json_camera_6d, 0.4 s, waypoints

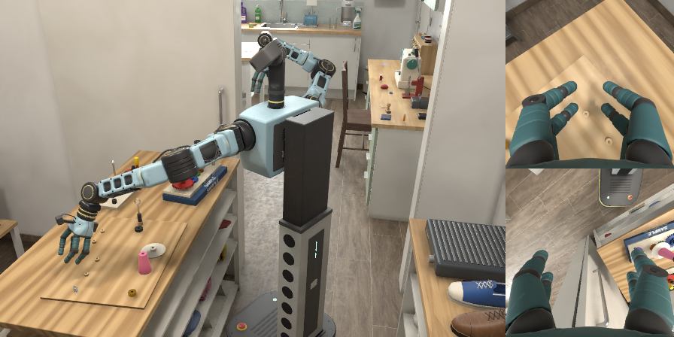R 57 -386 2143, 1 90 43, -67 33 -67, 112, tips 19 -66 131, 19 66 131, -19 66 131, -19 -66 131. L -586 279 1451, -40 92 6, -65 -33 69, 35, tips 19 26 131, 19 -25 131, -19 -25 131, -19 26 131. Base. Camera 979, -1 -90 -43
{"right": {"position": [0.057, -0.386, 2.143], "rotation": [0.742, 0.285, -0.607, -0.670, 0.326, -0.667], "gripper": 0.112, "thumb": [0.019, -0.066, 0.131], "index": [0.019, 0.066, 0.131], "middle": [-0.019, 0.066, 0.131], "ring": [-0.019, -0.066, 0.131]}, "left": {"position": [-0.586, 0.279, 1.451], "rotation": [-0.651, -0.233, -0.722, -0.647, -0.328, 0.689], "gripper": 0.035, "thumb": [0.019, 0.026, 0.131], "index": [0.019, -0.025, 0.131], "middle": [-0.019, -0.025, 0.131], "ring": [-0.019, 0.026, 0.131]}, "base": [0.000, 0.000, 0.000]}

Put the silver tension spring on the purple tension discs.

{"right": {"position": [0.056, -0.386, 2.143], "rotation": [0.742, 0.285, -0.607, -0.670, 0.325, -0.667], "gripper": 0.112, "thumb": [0.019, -0.066, 0.131], "index": [0.019, 0.066, 0.131], "middle": [-0.019, 0.066, 0.131], "ring": [-0.019, -0.066, 0.131]}, "left": {"position": [-0.570, 0.342, 1.399], "rotation": [-0.559, -0.197, -0.806, -0.755, -0.282, 0.592], "gripper": 0.035, "thumb": [0.019, 0.025, 0.131], "index": [0.019, -0.026, 0.132], "middle": [-0.019, -0.026, 0.131], "ring": [-0.019, 0.026, 0.131]}, "base": [0.000, 0.000, 0.000]}
